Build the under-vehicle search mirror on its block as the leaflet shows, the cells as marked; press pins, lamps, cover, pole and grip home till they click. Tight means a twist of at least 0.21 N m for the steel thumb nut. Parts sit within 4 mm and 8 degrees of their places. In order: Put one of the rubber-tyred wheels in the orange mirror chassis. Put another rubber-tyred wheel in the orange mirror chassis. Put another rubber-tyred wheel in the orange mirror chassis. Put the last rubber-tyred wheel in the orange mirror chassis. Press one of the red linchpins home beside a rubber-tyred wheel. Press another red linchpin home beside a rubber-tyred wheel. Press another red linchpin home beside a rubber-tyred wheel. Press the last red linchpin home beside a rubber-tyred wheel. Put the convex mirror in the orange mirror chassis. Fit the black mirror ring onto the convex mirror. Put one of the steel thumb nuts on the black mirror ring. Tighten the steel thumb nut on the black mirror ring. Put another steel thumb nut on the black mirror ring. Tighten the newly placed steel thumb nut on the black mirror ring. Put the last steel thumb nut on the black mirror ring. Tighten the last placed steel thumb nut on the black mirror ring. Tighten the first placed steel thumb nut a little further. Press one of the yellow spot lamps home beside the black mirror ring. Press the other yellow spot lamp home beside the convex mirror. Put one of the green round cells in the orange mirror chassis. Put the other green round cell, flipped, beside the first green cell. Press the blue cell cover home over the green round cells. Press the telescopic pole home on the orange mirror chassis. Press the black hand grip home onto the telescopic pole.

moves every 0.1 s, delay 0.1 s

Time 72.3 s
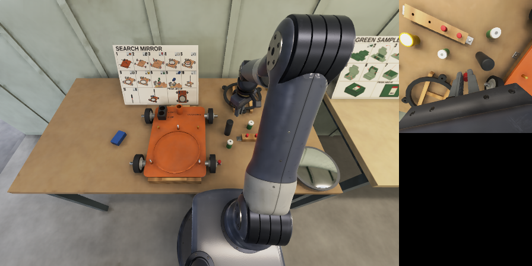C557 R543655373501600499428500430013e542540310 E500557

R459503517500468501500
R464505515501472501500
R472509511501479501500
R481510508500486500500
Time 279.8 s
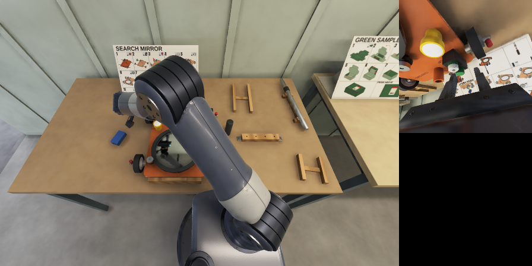C557 R443652378516580559403500526046e488554302 E500557

R438506464474503509507
R438513463474502508500
R441519465475502508504
R448526469478502507500
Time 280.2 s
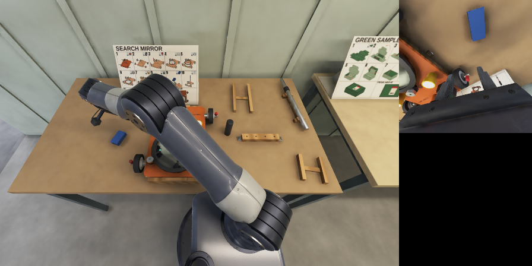C557 R417655363508597525405500530059e478564303 E500557

R457532475482502506500
R472532483488501505500
R486526491493501503500
R495515497
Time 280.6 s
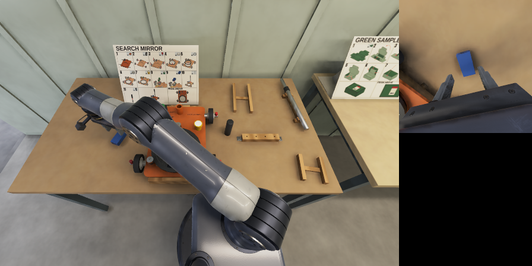C557 R402668353502600502405501533059e469583307 E500557

hold
hold
hold
R500512500
R500524499499501500500
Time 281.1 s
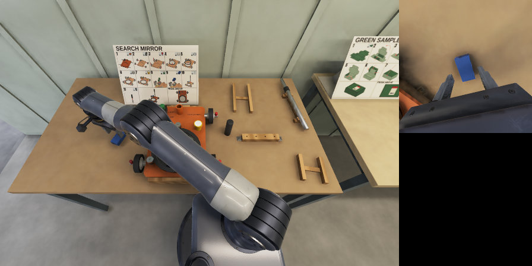C557 R401670353501600501406501533059e468586308 E500557

R501527499
R501522500
R501513500
hold
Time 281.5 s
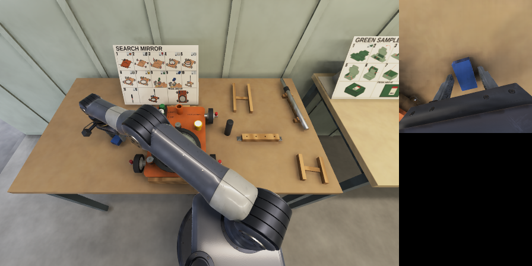C557 R401680353501600500406501534059e466592309 E500557

hold
R501499499500500501463
hold
hold
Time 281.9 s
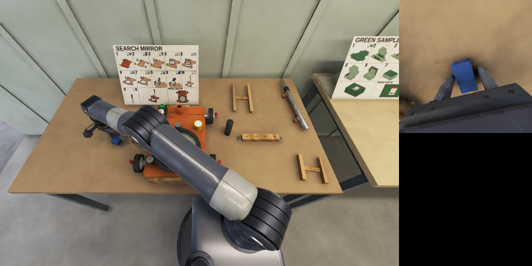C557 R401681353501600500406501534054e466592309 E500557

hold
R500500500
hold
hold
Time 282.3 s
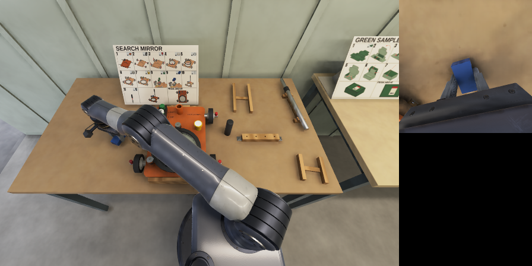C557 R401681353500600500406501534037e466592309 E500557

R501500500
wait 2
R502484501501500499500
R505467503501499499500
R513454507500497500500
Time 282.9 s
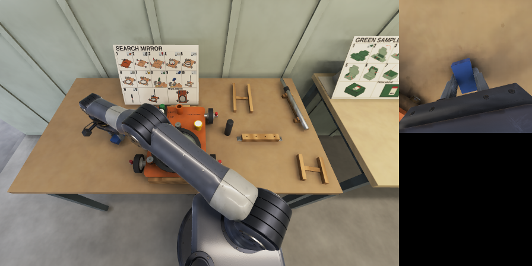C557 R401676353501600501406501534037e467590309 E500557

R523450512500496500500
R533452517500494500500
R542459522500492500500
R549469526499491499500
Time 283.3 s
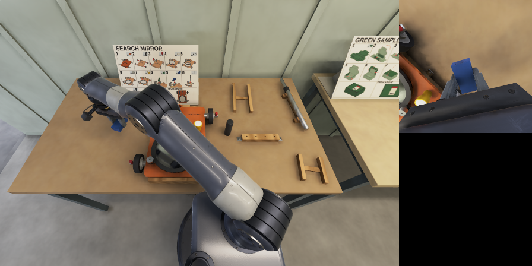C557 R412656359501600501404500526037e474575309 E500557

R553477528500490499500
R555485530500489500500
R555491530500489500500
R552498528500490499500
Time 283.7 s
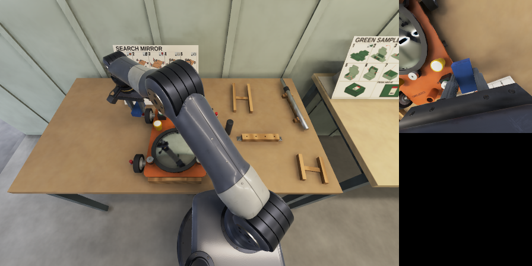C557 R435647372500600500401500511037e488562313 E500557

R545503524500491499500
R534508518500493500500
R522510511500496500500
R511507505
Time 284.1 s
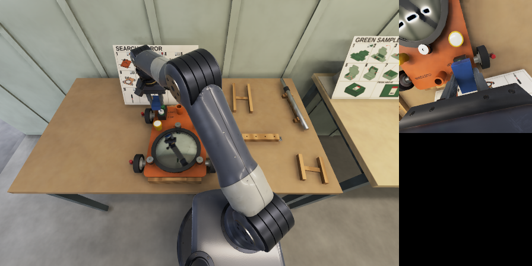C557 R452649381501600500400501499037e497559317 E500557

R503503502
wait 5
R500500499
hold
hold
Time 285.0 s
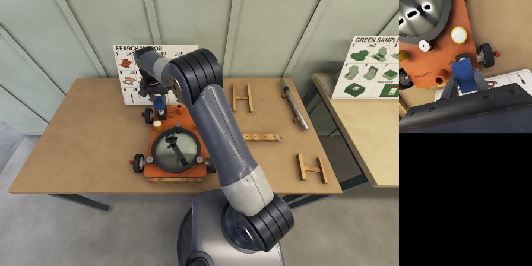C557 R453650382501600500400501498037e498560319 E500557

hold
R501508499
R501516499
R501518499
R501514499
